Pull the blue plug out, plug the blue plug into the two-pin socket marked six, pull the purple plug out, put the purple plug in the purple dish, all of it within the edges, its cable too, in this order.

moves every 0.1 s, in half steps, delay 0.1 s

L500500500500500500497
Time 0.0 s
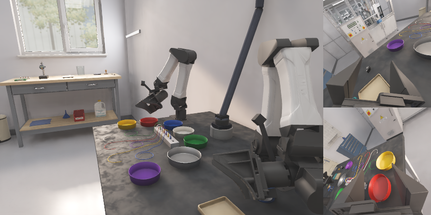C514 R467561527440529425437541566075 L533562364402515509517562577075

L499500513493504497500
L496500532484510494493
L493498553472518490500
L489498573461526486493
L488498581453530481500
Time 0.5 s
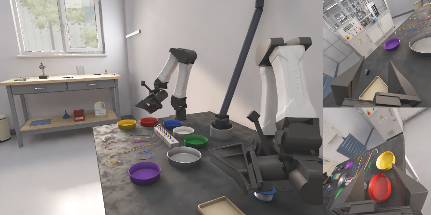C514 R467561527440529425437541566075 L532561373404523515527573563058

L487500587448530480493
L488502591446532479500
L487508594448532478493
L488508591448530478500
L485506588448528480493
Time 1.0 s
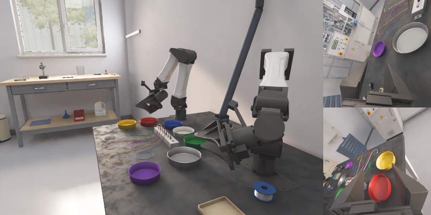C514 R467561527440529425437541566075 L528560394414546524550586514044

L486502585446528481500
L485498583446528481493
L485498583447530483500
L489508586449530479493
L492516591447532476500
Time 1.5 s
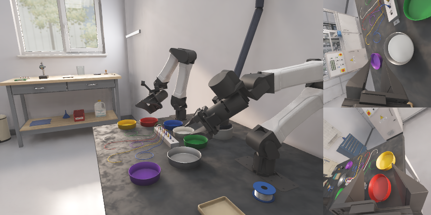C514 R467561527440529425437541566075 L523561415429568518560572465023

L492518591445532477495
L492516591444534478500
L494522589442534476500
L495520588444534478500
L495522584442534479500
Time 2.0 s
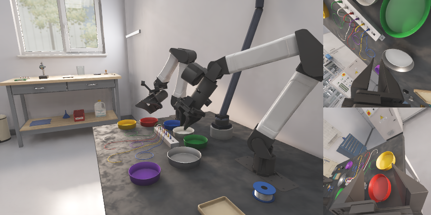C514 R467561527440529425437541566075 L520565438444583501555538425018

L495522574446534481500
L496522561451530482500
L499516544464524486500
L497512531473516492500
L498508518482512495500
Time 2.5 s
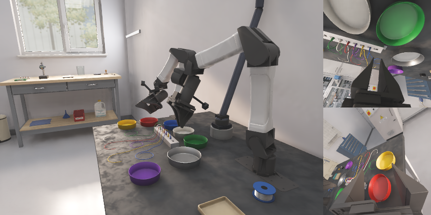C514 R467561527440529425437541566075 L518569453453586483541505409018

hold
hold
hold
hold
L491512497
L482524495496500501500
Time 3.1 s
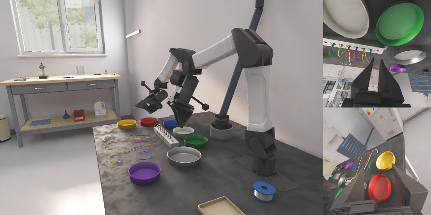C514 R467561527440529425437540566075 L518570453453586482539501408018

L474536498497500502500
L470542499497500502500
L467546498498502501500
L470544499500502500500
L475540495500502500500
